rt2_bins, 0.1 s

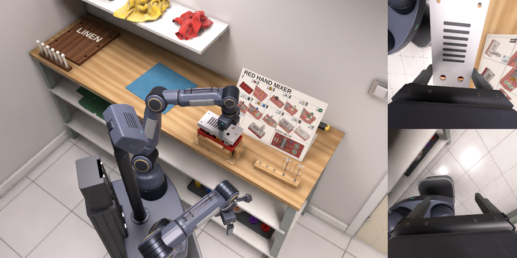R 296 -242 67, 0 0 -100, -1 -100 0, 110. L 443 122 146, -1 0 -100, 80 60 0, 89. Base. Camera 17 -838 1484, 17 60 -79, 95 -30 -2

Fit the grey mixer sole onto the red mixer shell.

0 128 128 128 128 128 128 0 128 128 122 128 128 128 66 128 128 128
